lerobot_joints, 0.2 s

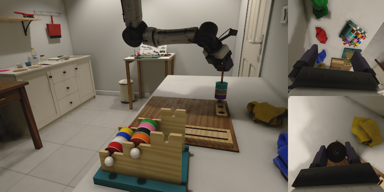R joints -37 17 -78 116 3 -72 115, -187 85 194, -46 45 -77, 71 71 0, 51. L joints 56 15 -41 79 45 -115 39, 606 136 401, 0 0 -100, 0 -100 0, 94. Torso joints 587. Base. Camera 654 6 356, -88 -31 -35, -32 95 -6
{"right_j1.pos": -36.6, "right_j2.pos": 16.8, "right_j3.pos": -77.8, "right_j4.pos": 116.1, "right_j5.pos": 3.4, "right_j6.pos": -72.1, "right_j7.pos": 115.1, "right_grip.pos": 54, "left_j1.pos": 55.6, "left_j2.pos": 14.7, "left_j3.pos": -40.6, "left_j4.pos": 79.4, "left_j5.pos": 45.5, "left_j6.pos": -115.1, "left_j7.pos": 39.1, "left_grip.pos": 100, "t1.pos": 586.6, "forward.pos": 0.0, "left.pos": 0.0, "turn_left.pos": 0.0}

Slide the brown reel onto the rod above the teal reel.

{"right_j1.pos": -36.1, "right_j2.pos": 16.8, "right_j3.pos": -77.3, "right_j4.pos": 114.2, "right_j5.pos": 4.3, "right_j6.pos": -70.3, "right_j7.pos": 114.5, "right_grip.pos": 50, "left_j1.pos": 55.6, "left_j2.pos": 14.8, "left_j3.pos": -40.5, "left_j4.pos": 79.5, "left_j5.pos": 45.5, "left_j6.pos": -115.1, "left_j7.pos": 39.1, "left_grip.pos": 100, "t1.pos": 586.5, "forward.pos": 0.0, "left.pos": 0.1, "turn_left.pos": 0.0}
